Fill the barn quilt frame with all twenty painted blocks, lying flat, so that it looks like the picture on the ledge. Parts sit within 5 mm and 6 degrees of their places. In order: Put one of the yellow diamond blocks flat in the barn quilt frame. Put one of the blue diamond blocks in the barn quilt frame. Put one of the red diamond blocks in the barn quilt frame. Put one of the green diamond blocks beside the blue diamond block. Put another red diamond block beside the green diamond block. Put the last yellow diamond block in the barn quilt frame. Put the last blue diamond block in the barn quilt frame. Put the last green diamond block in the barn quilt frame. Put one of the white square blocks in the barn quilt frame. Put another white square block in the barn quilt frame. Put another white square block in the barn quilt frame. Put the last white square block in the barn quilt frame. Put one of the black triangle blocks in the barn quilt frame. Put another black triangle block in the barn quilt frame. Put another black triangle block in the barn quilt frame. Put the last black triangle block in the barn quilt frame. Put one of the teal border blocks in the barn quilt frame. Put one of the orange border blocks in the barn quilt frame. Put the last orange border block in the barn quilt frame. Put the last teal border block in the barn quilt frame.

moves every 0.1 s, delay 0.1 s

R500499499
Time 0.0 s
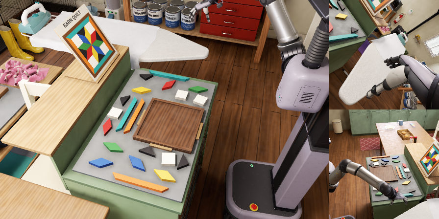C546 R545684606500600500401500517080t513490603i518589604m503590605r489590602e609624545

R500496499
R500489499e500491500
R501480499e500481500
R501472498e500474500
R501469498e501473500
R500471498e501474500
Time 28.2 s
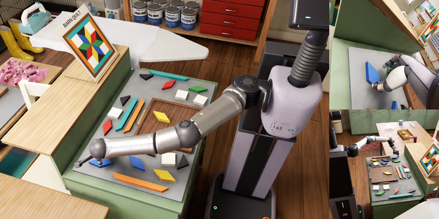C546 R433730412500600500464500593032t513509605i512571605m505536562r491534555e517669393

hold
R501503501500499500500
R501508501
R501514501
R501516501
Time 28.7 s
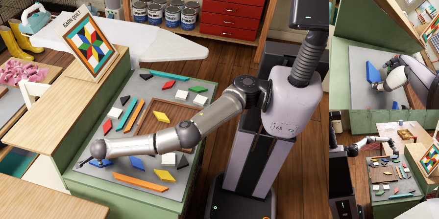C546 R433732412500600500463500593032t513509605i512571605m505536562r491534555e517671394

R501516501
R501513501
R501508501
R501504500
R502502500
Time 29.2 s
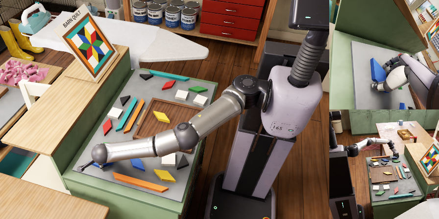C546 R433738412500600500463500593032t513509605i512571605m505536562r491534555e516674395

hold
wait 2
Rt500504500i500496500
Rt500505500i500490500
Ri500495500
Rt500504500i500495500
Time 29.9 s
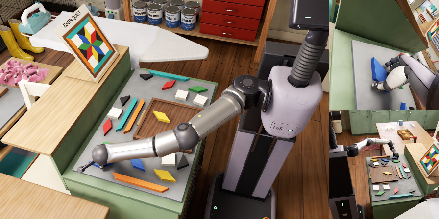C546 R433738412500600500463500593026t513512605i512565605m505536562r491534555e516674395

Rt500504500i500496500
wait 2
Rt500508498i501491498m500500498r500500499
Rt501514497i502485496m500500497r500500498
Rt501515497i502484496
R501497501t501517497i502484496m500500497r500500498
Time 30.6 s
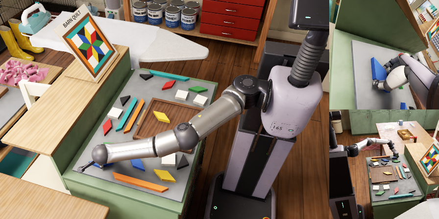C546 R433738412500600500463500593021t513515604i513561605m505536560r491534553e516674395

R501492501r500500498
R501485501m500500497r500500498
R503475502r500500498e504488493
R508469506e509483487
R522472519500499500500m500500498r500500498
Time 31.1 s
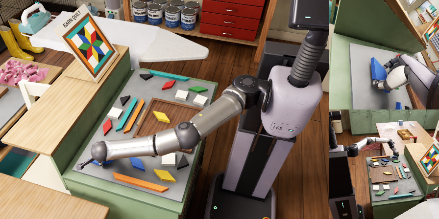C546 R434731413500600500463500593021t513515604i513561605m505536556r491534551e518670393

R538481533500498500500
R550490544500497500500
R556495548500497500500m500501498r500501498
R557498549
R556499550501498500500e515468494
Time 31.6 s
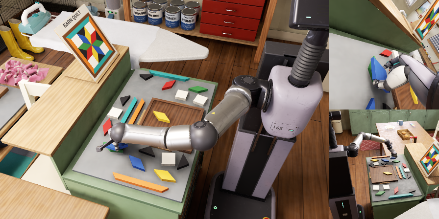C546 R453727430499600499459501591021t513515604i513561605m505537553r491535548e529656383

R556500550501497499500e508466502
R556499550r500501499e500458513
R556499550501498500500e492447528
R555499549501498500500e486439545
R550500544500498500500
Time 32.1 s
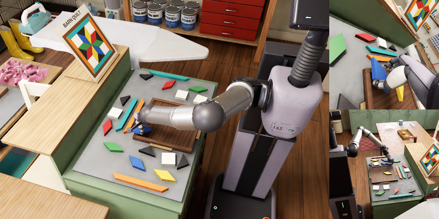C546 R476726452499600500456500590021t513515604i513561605m505537553r491536547e529635390

R543501537500498499500
R533502527
R524503518501499499500e491477544
R514502511501499500500e494487530
R508501506e496493518
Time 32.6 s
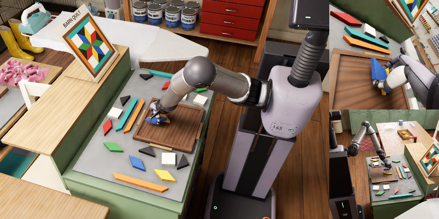C546 R489727464500600500454500589021t513515604i513561605m505537553r491536547e523619413

R504501503e498498507
Re499500502
hold
R501499499
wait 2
R501499500
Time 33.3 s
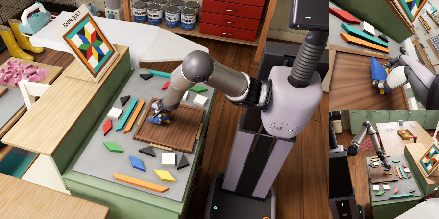C546 R490728464500600500453500589021t513515604i513561605m505537553r491536547e523619415

R501501500
R501505500
R501509499500499501500
R501513500
R502514500
R502512500
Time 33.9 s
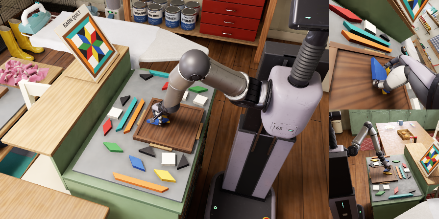C546 R490732465499600500453500588021t513515604i513561605m505537553r491536547e520621419

R502509500
R503504500
R504502501
R504500501
R503500501
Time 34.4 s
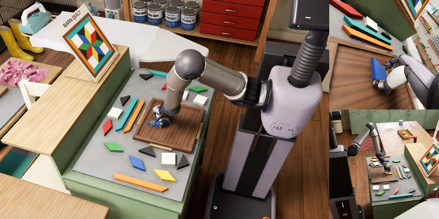C546 R491735465499600500453500588021t513515604i513561605m505537553r491536547e518622421

hold
R502500500
hold
hold
R501499500t502517497i501485497
hold
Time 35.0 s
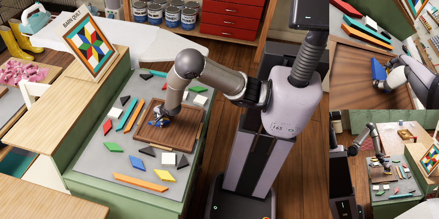C546 R492735465499600500453500588021t513515604i512561605m505537553r491536547e518622422

hold
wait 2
Rt500508499i501492499
Rt499500500i500499500
Rt500498500i500501500
Rt500497500i500503500
